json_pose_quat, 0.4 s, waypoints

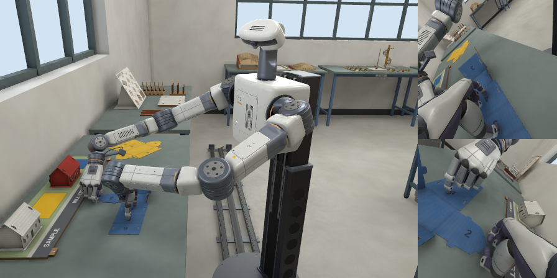R 688 -143 -4, 2 4 -100, 38 92 4, 4, tips 17 33 106, 18 61 108, 6 43 74, -10 40 66, -21 39 60. L 581 10 15, 0 0 -100, 40 92 0, 47, tips 14 -5 124, 15 -89 124, 6 -44 74, -10 -40 66, -21 -39 60. Base. Camera 721 1020 673, -37 -86 -36, -92 39 2
{"right": {"position": [0.688, -0.143, -0.004], "rotation": [0.008, 0.194, 0.981, 0.019], "gripper": 0.004, "thumb": [0.017, 0.033, 0.106], "index": [0.018, 0.061, 0.108], "middle": [0.006, 0.043, 0.074], "ring": [-0.010, 0.040, 0.066], "little": [-0.021, 0.039, 0.060]}, "left": {"position": [0.581, 0.010, 0.015], "rotation": [0.002, 0.206, 0.979, 0.002], "gripper": 0.047, "thumb": [0.014, -0.005, 0.124], "index": [0.015, -0.089, 0.124], "middle": [0.006, -0.044, 0.074], "ring": [-0.010, -0.040, 0.066], "little": [-0.021, -0.039, 0.060]}, "base": [0.000, 0.000, 0.000]}

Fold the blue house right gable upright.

{"right": {"position": [0.684, -0.141, 0.003], "rotation": [0.006, 0.195, 0.981, 0.019], "gripper": 0.005, "thumb": [0.018, 0.032, 0.107], "ring": [-0.010, 0.040, 0.067], "little": [-0.020, 0.039, 0.059]}, "left": {"position": [0.580, 0.011, 0.003], "rotation": [-0.002, 0.206, 0.978, 0.000], "gripper": 0.032, "thumb": [0.014, -0.012, 0.124], "little": [-0.022, -0.039, 0.059]}}
